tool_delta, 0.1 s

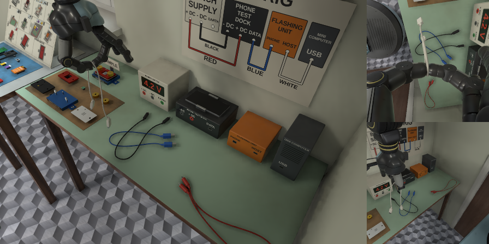R -235 391 618, 10 100 3, 74 -9 67, 0, tips 0 -12 158, 30 94 176, 0 8 161, -30 95 177. Camera 676, 2 69 72, 100 -3 0

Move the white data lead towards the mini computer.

R459524504500500499500t500506497i500500500m500491495r500501500
